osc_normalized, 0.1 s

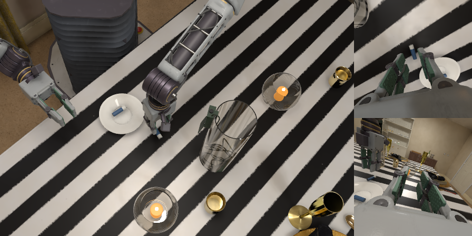R 629 -23 163, 70 71 -4, 71 -70 2, 30. L 615 246 82, 0 0 -100, 51 -86 0, 34. Camera 1092 209 1162, -41 8 -91, 2 100 8

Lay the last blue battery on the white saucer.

[0.003, 0.005, -0.037, 0.000, 0.000, 0.000, 0.46, 0.006, -0.004, -0.035, 0.000, 0.000, 0.000, 0.39]
